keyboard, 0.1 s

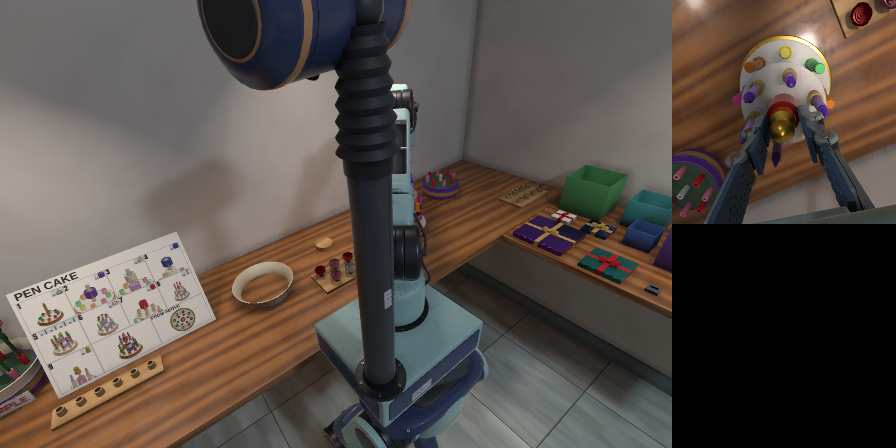R 188 546 1162, 2 100 0, -94 2 -34, 36. Base. Camera 773, -6 53 85, 99 11 0

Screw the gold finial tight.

> q11
